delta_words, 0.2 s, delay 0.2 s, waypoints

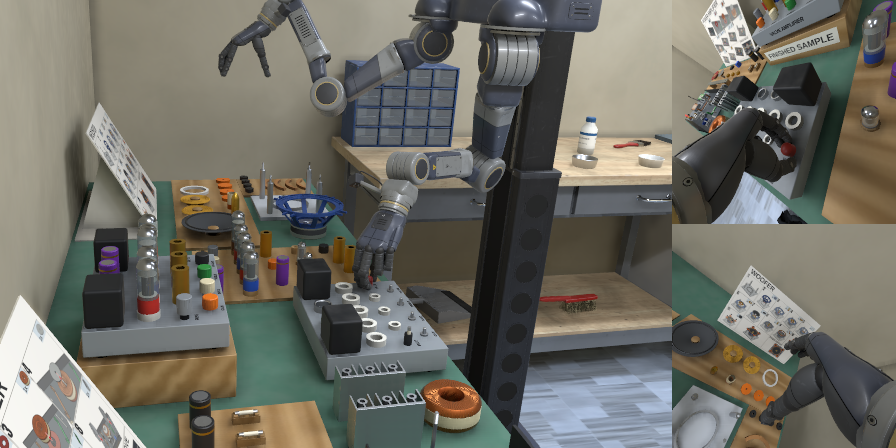R -232 221 1858, 0 100 0, -97 0 -25, 96, tips 15 -12 123, 21 106 124, 4 106 125, -13 107 122, -28 104 102. L 96 536 1233, 0 100 1, 48 -1 88, 22, tips 15 -28 125, 23 -65 126, 6 -66 126, -10 -40 66, -22 -39 60. Base. Camera 595, 2 33 95, 100 -6 0

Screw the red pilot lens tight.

R left 1t500500500 L left 3 up 2 near 1 ccw 23 close 21t500494500i500504500m500506500r500500500l500500500 B500500500
